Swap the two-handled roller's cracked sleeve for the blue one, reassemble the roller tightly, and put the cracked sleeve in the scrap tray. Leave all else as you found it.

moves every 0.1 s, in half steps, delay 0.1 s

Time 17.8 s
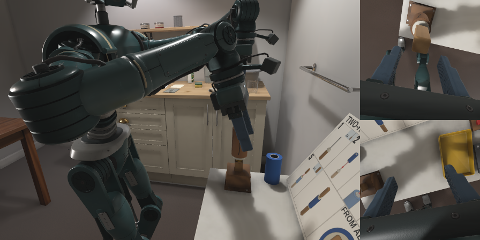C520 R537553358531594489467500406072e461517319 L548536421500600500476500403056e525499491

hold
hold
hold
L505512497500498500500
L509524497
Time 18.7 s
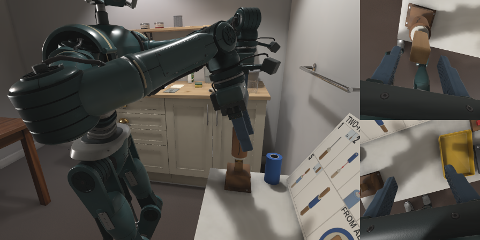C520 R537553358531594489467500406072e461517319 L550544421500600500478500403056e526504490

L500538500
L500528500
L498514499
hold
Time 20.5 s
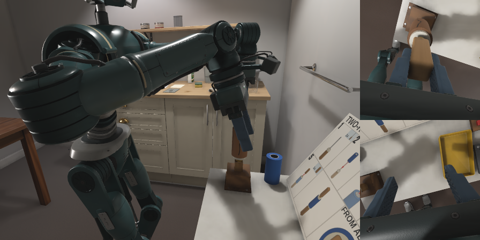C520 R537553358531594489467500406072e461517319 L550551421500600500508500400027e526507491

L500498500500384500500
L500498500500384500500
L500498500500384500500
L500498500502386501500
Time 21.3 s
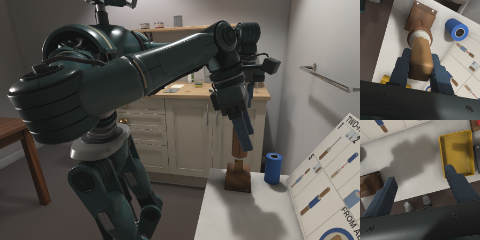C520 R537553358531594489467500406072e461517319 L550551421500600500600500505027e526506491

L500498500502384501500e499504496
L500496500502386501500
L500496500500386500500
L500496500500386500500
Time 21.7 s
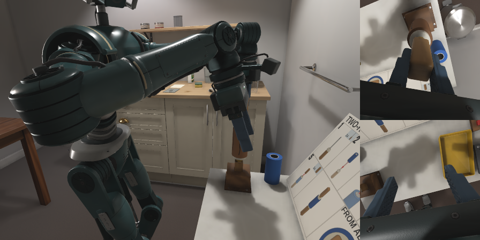C520 R537553358531594489467500406072e462518319 L551551421500600500565500576027e526507491

L498496499500386500500
L498496499502386501500
L500496500500386500500
L500496500500384500500e501504496
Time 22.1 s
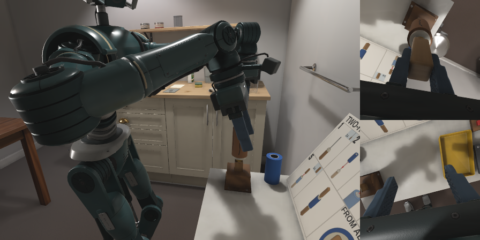C520 R537553358531594489467500406072e462518319 L551551421500600500479500598027e526507491

L500496500500384500500
L498496499500386500500
L498496499500386500500
L500496500500386500500
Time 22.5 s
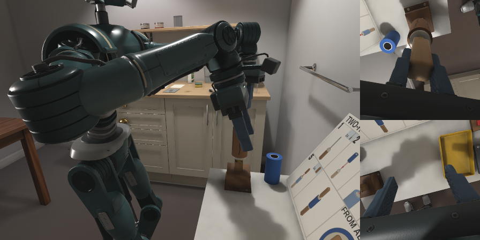C520 R537553358531594489467500406072e461517319 L550551421500600500420500559027e526508491

L500496500500392500500
L500496500500430500500
L500496500500472500500
hold
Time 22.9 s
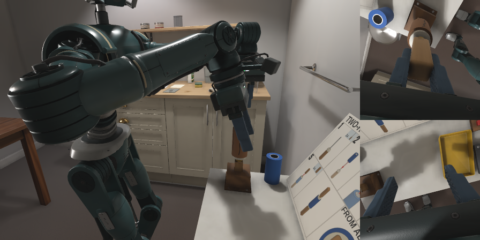C520 R537553358531594489467500406072e461517319 L551551421500600500400500502027e526508491

hold
L498496499500502500517
L498496499500506500500
L500496500500516500500
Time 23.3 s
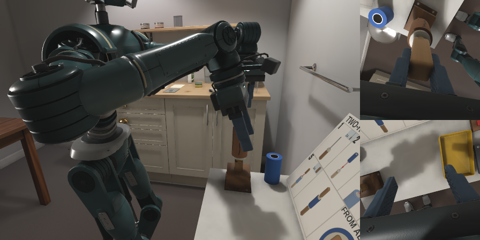C520 R537553358531594489467500406072e461517319 L551551421500600500400500503032e526508491

L500500500500528500500
L500502500500558500500
L500502500500588500500
L500500500500602500500
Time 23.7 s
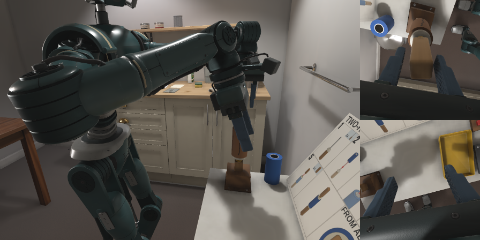C520 R537553358531594489467500406072e461517319 L551551421500600500409500541044e526507491

L500500500500604500500
L500500500498606499500
L500502500498606501500
L500502500500606500500
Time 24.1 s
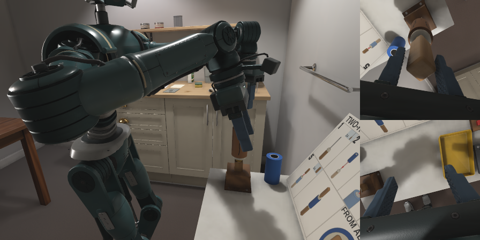C520 R537553358531594489467500406072e461517319 L551551421500600499462500592044e526507491

L500502500500606500500
L500500500498606499500
L500500500498604499500
L500500500500604500500
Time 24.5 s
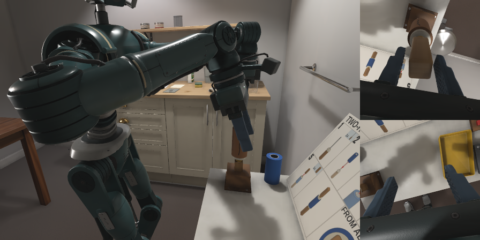C520 R537553358531594489467500406072e461517319 L551551421500600499527501596044e526507491

L500500500500606500500
L500500500500606500500
L500500500498606499500
L500500500498606499500
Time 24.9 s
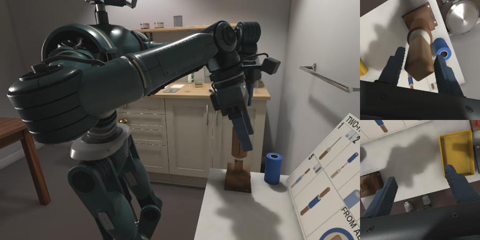C520 R537553358531594489467500406072e461517319 L551551421500600500585500552044e526506491

L500502500500598500475
L500502500500560500500
L500500500500520500500
L500500500500490500500
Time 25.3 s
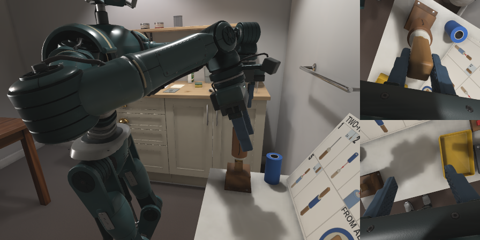C520 R537553358531594489467500406072e461517319 L550551421500600500600500499028e526506491

L500500500500470500500
L500500500500440500500
L500498500500412500500e501508498
L500498500502398501500
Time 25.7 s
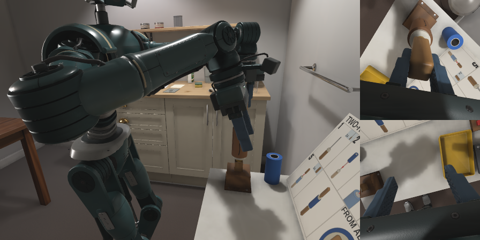C520 R537553358531594489467500406072e461517319 L550551421500600500596500529027e526506491

L500498500502396501500
L500498500500394500500
L499498502500394500500
L500498500500394500500
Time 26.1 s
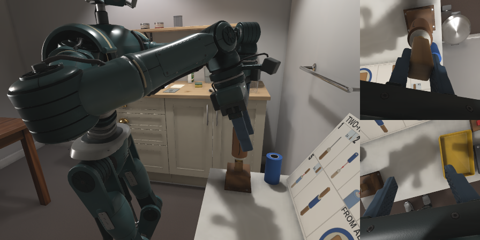C520 R537553358531594489467500406072e461517319 L551551421500600500550500587027e526507491

L500498500502396501500
L500496500502394501500
L500496500500394500500
L500496500500394500500
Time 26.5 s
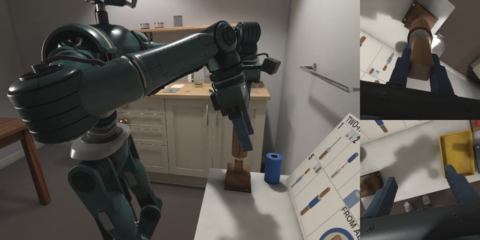C520 R537553358531594489467500406072e461517319 L551551421500600500468500595027e526507491

L500496500500394500500
L498496499500396500500
L498496499500396500500
L500496500500394500500
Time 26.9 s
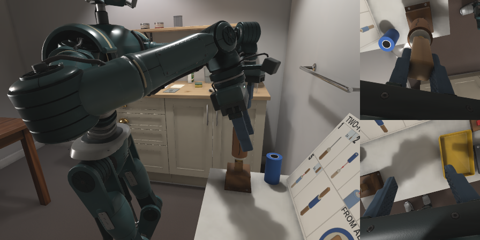C520 R537553358531594489467500406072e461517319 L551551421500600500412500547027e526507491

L500496500500400500500
L500496500500436500500
hold
hold
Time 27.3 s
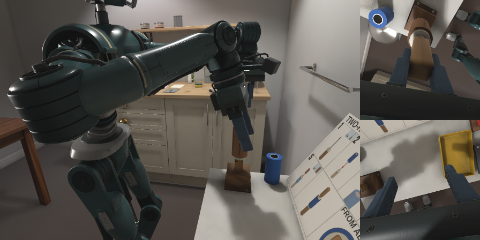C520 R537553358531594489467500406072e461517319 L551551421500600500400500502027e526508491

hold
L500496500500502500517
L498496499500504500500
L498496499500514500500
L500500500500530500500
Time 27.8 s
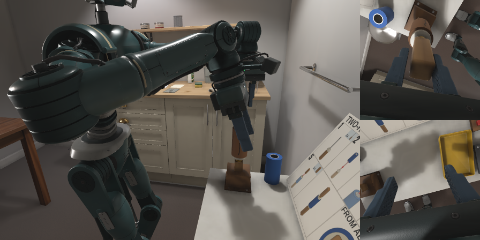C520 R537553358531594489467500406072e461517319 L551550421500600500400500503039e526507491

L502502501500564500500
L500502500500596500500
L500502500498612501500
L500500500498616501500
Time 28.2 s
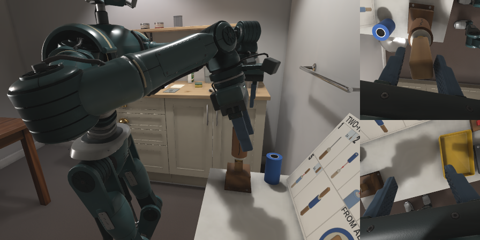C520 R537553358531594489467500406072e461517319 L551550421500600500410500544044e526507491

L499500502500616500500
L500500500500616500500
L498500499498616499500
L500500500498616499500
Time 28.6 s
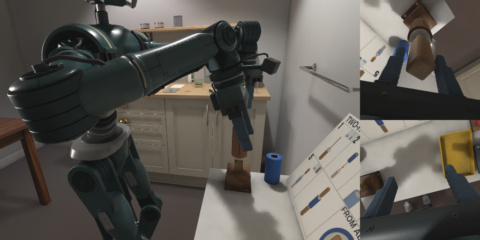C520 R537553358531594489467500406072e461517319 L551550421499600500482500598044e526507491

L502500501498616499500
L500500500500616500500
L500502500500618500500
L500502500498618499500
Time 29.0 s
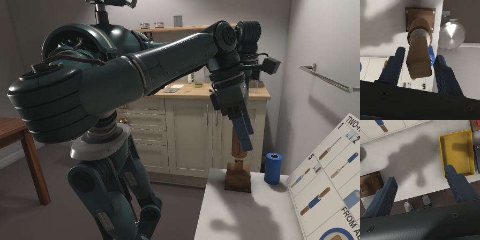C520 R537553358531594489467500406072e461517319 L551550421500600500552500585044e526506491

L500500500498616499500
L500500500500616500500
L500500500500616500500
L500502500500616500500
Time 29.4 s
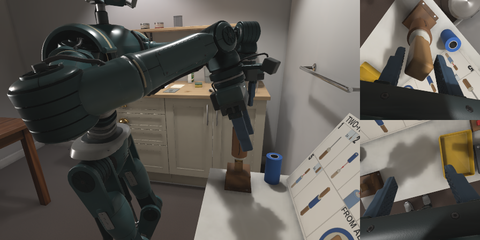C520 R537553358531594489467500406072e461517319 L551551421500600500600500508044e526506491

L500500500498616499500
L500500500499618502500
L500500500499618502500
L500502500500616500500
